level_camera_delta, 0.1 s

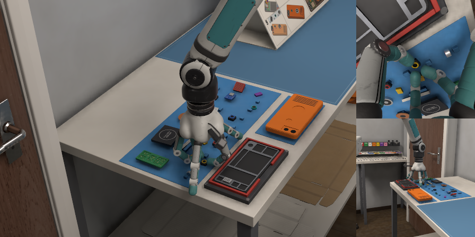R 5 869 1081, 0 100 0, -86 0 51, 18, tips 0 -17 133, 112 -36 129, 10 13 132, -10 14 133, -112 -37 130. Base. Camera 874, -4 57 82, 100 6 0

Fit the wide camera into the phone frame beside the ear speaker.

R501502500500499500501t500500500i500500501m500502502r500500500l501500500
